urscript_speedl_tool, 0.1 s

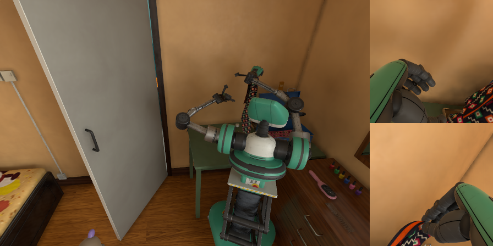R 538 489 1424, 44 64 64, 36 -77 52, 0, tips 15 39 125, 22 51 126, 4 49 126, -12 47 122, -28 49 109. L 369 681 1408, 85 46 24, 27 0 -96, 50, tips 15 -14 124, 21 -79 125, 4 -79 125, -13 -80 122, -27 -82 109. Base. Camera 1080, -1 54 84, 100 3 0

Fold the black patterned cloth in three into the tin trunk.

speedl(in_tool([0.000, 0.000, 0.000, 0.00, 0.00, 0.00]), a=5) # right
rq_move(255) # right
set_thumb([0.000, 0.000, 0.000]) # right
set_index([0.000, 0.000, 0.000]) # right
set_middle([0.000, 0.000, 0.000]) # right
set_ring([0.000, 0.000, 0.000]) # right
set_little([0.000, 0.000, 0.000]) # right
speedl(in_tool([0.000, 0.000, 0.000, 0.00, 0.00, 0.00]), a=5) # left
rq_move(122) # left
set_thumb([0.000, 0.000, 0.000]) # left
set_index([0.000, 0.000, 0.000]) # left
set_middle([0.000, 0.000, 0.000]) # left
set_ring([0.000, 0.000, 0.000]) # left
set_little([0.000, 0.000, 0.000]) # left
set_base([0.000, 0.000, 0.00])
